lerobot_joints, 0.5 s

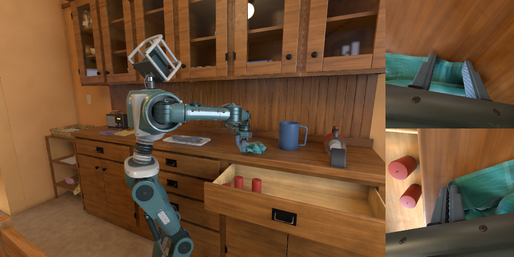R joints 86 12 -97 63 -90 81 -98, 556 -54 209, 0 0 -100, 51 86 0, 2. L joints 80 11 -87 40 83 -83 4, 624 134 198, 1 -1 -100, 43 90 -1, 42. Torso joints 440. Base. Camera -118 -1133 599, 30 93 -20, 95 -31 -3
{"right_j1.pos": 85.7, "right_j2.pos": 11.8, "right_j3.pos": -97.3, "right_j4.pos": 62.9, "right_j5.pos": -89.8, "right_j6.pos": 80.9, "right_j7.pos": -98.3, "right_grip.pos": 2, "left_j1.pos": 80.5, "left_j2.pos": 10.7, "left_j3.pos": -86.7, "left_j4.pos": 40.3, "left_j5.pos": 83.1, "left_j6.pos": -83.3, "left_j7.pos": 4.1, "left_grip.pos": 38, "t1.pos": 440.4, "forward.pos": 0.0, "left.pos": 0.0, "turn_left.pos": 0.0}

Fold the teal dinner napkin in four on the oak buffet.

{"right_j1.pos": 85.7, "right_j2.pos": 11.7, "right_j3.pos": -97.3, "right_j4.pos": 62.7, "right_j5.pos": -89.7, "right_j6.pos": 80.9, "right_j7.pos": -98.3, "right_grip.pos": 3, "left_j1.pos": 80.2, "left_j2.pos": 10.6, "left_j3.pos": -86.8, "left_j4.pos": 41.5, "left_j5.pos": 82.8, "left_j6.pos": -83.1, "left_j7.pos": 5.3, "left_grip.pos": 28, "t1.pos": 440.1, "forward.pos": 0.0, "left.pos": 0.0, "turn_left.pos": 0.0}
